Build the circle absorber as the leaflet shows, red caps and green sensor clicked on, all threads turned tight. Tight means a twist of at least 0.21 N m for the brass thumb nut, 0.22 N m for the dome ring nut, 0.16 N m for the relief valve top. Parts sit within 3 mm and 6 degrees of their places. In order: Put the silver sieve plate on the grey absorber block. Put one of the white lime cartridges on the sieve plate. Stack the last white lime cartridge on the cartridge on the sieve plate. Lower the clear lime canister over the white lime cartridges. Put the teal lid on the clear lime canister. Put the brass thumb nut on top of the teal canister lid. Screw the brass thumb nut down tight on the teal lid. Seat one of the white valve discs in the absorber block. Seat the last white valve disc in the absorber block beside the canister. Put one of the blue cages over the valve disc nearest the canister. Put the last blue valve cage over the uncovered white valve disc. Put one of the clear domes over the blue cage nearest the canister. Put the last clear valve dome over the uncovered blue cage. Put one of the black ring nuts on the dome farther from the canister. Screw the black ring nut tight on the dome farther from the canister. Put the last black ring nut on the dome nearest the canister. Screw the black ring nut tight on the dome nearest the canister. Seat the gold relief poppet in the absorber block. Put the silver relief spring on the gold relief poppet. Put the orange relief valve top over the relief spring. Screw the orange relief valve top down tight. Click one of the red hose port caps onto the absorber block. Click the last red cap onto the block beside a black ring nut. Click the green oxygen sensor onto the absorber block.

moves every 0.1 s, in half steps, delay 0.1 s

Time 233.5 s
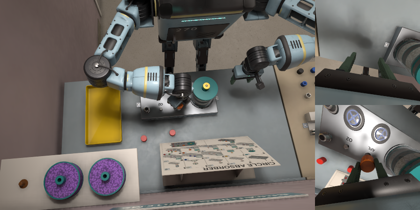C572 R517759330501600499571500570039e440695340 L586755355500600501401500489066e661687371

R500508500
hold
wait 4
R500502500
R501504499
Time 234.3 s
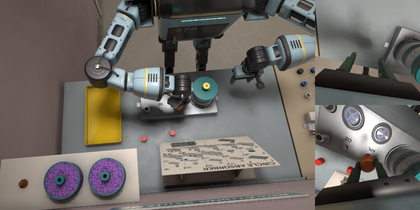C572 R517761330501600499571500570039e440697340 L586755355500600501401500488066e661687371

R501506499499500501500
R500506500
R500508500
R500510500
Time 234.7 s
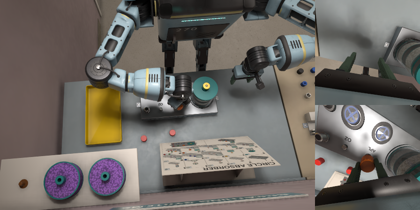C572 R517762329500600499571501570039e441697340 L586755355500600501401500488066e661687371

R501510501
R500510500
R500510500
R500510500
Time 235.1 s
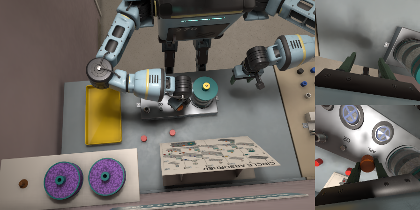C572 R517764329500600499571501570039e441698339 L586755355500600501401500488066e661687371

R500506500
R500502500
R500502500
hold
hold
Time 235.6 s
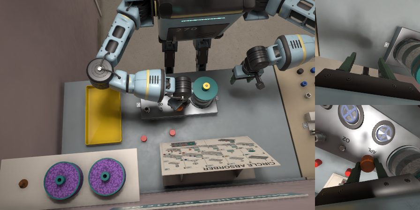C572 R517766329500600499571501570039e441699339 L586755355500600501401500488066e661687371

R500502500500544500500
R500502500500590497500e500502500
R500502500500606497500
R500502500501606499500
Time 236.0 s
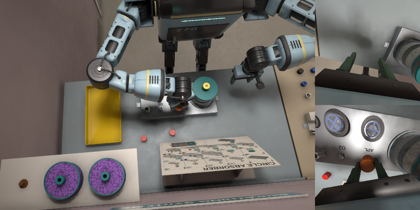C572 R517766329500600499594500534039e441699339 L586755355500600501401500489066e661687371

R500502500501606499500e499506501
R500502500500606497500
R499502499500608497500
R499502499500608497500e496506502
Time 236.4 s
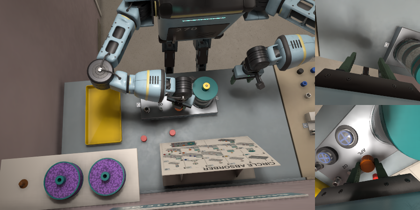C572 R517766329500600499590500456039e441700339 L586755355500600501401500488066e661686371

R499502499499606499500
R497502500499606499500
R497502500497606497500e496506502
R497502500497606497500
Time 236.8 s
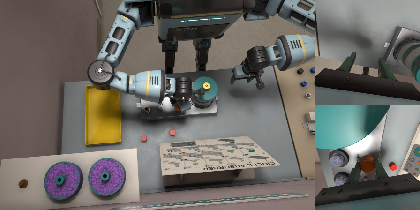C572 R517766329500600499529500404039e441702340 L586755355500600501401500488066e661687371

R497502500499606499500
R497502500499606499500e497506503
R497502500499606499500
R497502503499606499500
